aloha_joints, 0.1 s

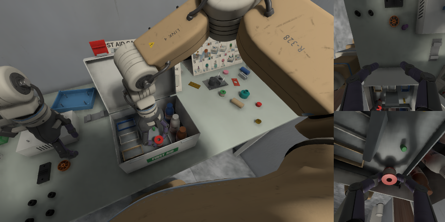R joints 111 -5 -121 96 -59 31 -102, 295 -80 108, -24 -9 -97, 37 -93 0, 27, tips 0 -22 145, 0 22 146. L joints 124 19 -122 113 -60 21 2, 357 179 172, 0 0 -100, 100 0 0, 49, tips 0 33 146, 0 -32 146. Torso joints 554. Base. Camera 88 -27 565, 56 -23 -79, -38 -92 0
[2.157, 0.327, -2.124, 1.976, -1.042, 0.360, 0.028, 0.39, 0.000, 0.033, 0.146, 0.000, -0.032, 0.146, 1.937, -0.084, -2.109, 1.680, -1.025, 0.544, -1.782, 0.21, 0.000, -0.022, 0.145, 0.000, 0.022, 0.146, 0.554, 0.000, 0.000, 0.000]

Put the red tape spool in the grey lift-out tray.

[2.157, 0.328, -2.124, 1.977, -1.042, 0.360, 0.029, 0.39, 0.000, 0.033, 0.146, 0.000, -0.033, 0.146, 1.937, -0.083, -2.109, 1.681, -1.025, 0.544, -1.782, 0.09, 0.000, -0.009, 0.141, 0.000, 0.003, 0.140, 0.554, 0.000, 0.000, 0.000]
